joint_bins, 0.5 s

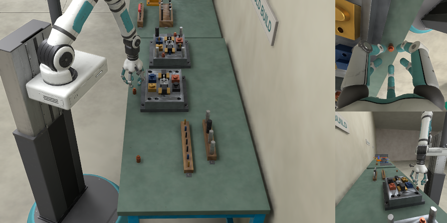R joints -75 43 116 0 22 -95, 173 436 931, 0 -1 -100, -99 17 0, 49, tips 0 -33 146, 31 -10 146, 19 26 146, -19 26 146, -31 -10 146. Torso joints 846. Base. Camera 1020 -1078 2164, -30 71 -64, 92 40 1

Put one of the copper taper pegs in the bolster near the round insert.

128 136 126 129 122 128 78 128 128 128 128 128 128 128 128 128 128 128 128 128 128 128 128 128 128 128
